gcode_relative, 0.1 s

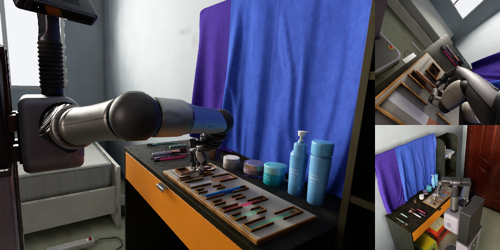R 425 -224 777, 0 0 -100, 8 100 0, 0, tips 15 30 90, 16 46 92, 5 38 54, -9 36 48. Base. Camera 6 -849 1061, 51 84 -18, 86 -51 3

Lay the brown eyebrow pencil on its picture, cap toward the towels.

G4 P0
